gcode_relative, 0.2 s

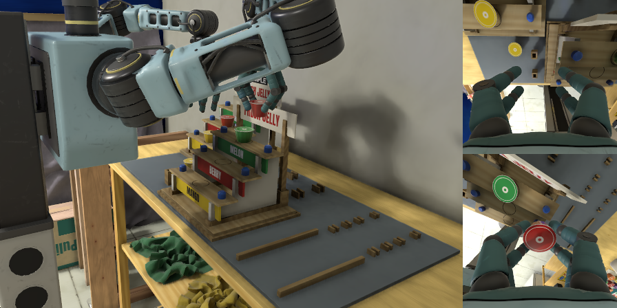R 404 -120 290, 2 0 -100, 46 -89 1, 26, tips 19 -21 130, 19 21 131, -19 20 131, -19 -21 130. L 403 149 241, 0 0 -100, -1 -100 0, 54, tips 18 35 131, 19 -36 131, -19 -36 131, -19 36 131. Base. Camera -164 -862 477, 53 79 -31, 84 -55 3

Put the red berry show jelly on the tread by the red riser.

T1 G91 G1 X-14.4 Y41.4 Z-20.6 A0.1 B0.0 C-9.5 S11.5
T2 G91 G1 X0.1 Y0.4 Z-0.1 A0.0 B0.0 C0.0 S55.0
